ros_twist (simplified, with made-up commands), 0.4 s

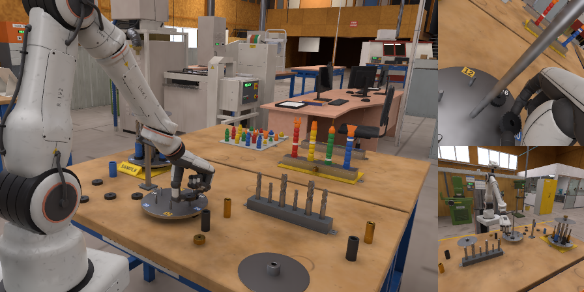R 561 -92 53, 0 0 -100, 90 -43 0, 18, tips 24 39 154, 25 93 156, 9 64 89, -15 60 80, -31 59 72. Base. Camera -402 -498 539, 91 30 -28, 32 -95 3

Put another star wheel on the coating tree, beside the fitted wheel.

twist: {linear: {x: 0.001, y: -0.001, z: -0.022}, angular: {x: 0.00, y: 0.00, z: 0.00}}
gripper: {position: 0.003}
thumb: {thumb_x: 0.000, thumb_y: 0.000, thumb_z: 0.000}
index: {index_x: 0.000, index_y: 0.000, index_z: 0.000}
middle: {middle_x: 0.000, middle_y: 0.000, middle_z: 0.000}
ring: {ring_x: 0.000, ring_y: 0.000, ring_z: 0.000}
little: {little_x: 0.000, little_y: 0.000, little_z: 0.000}
cmd_vel: {linear: {x: 0.000, y: 0.000}, angular: {z: 0.000}}
